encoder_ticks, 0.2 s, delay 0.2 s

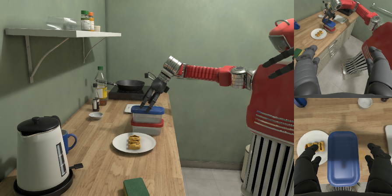R joints 74 83 -57 121 -117 98 -12, 461 -510 158, 36 -38 -86, -73 -69 0, 126, tips 18 -71 146, 18 71 147, -18 70 147, -18 -71 147. L joints 88 27 -31 90 -58 103 -108, 430 70 420, -25 -76 -60, -97 22 12, 126, tips 18 74 147, 18 -74 147, -18 -74 147, -18 74 147. Torso joints 437. Camera 1187 282 494, -65 -71 -27, -74 67 4
2886,2993,1397,3420,722,3161,1914,126,18,-71,146,18,71,147,-18,70,147,-18,-71,147,3054,2352,1692,3068,1387,3218,820,126,18,74,147,18,-74,147,-18,-74,147,-18,74,147,437

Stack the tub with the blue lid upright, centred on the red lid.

2948,2971,1455,3407,804,3265,1889,126,18,-72,147,18,71,147,-18,70,147,-18,-70,147,3054,2352,1692,3068,1387,3218,820,126,18,74,147,18,-74,147,-18,-74,147,-18,74,147,437
